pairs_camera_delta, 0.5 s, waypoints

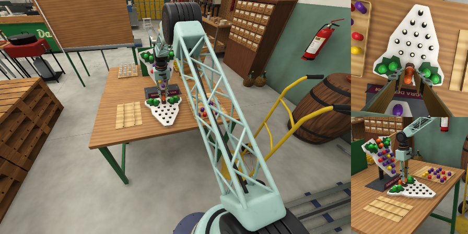R -105 -190 1150, 0 71 70, -97 17 -17, 33. Camera 1591, 0 -71 -70

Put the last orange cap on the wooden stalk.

position x=+0 y=+20 z=+21 grip=-32
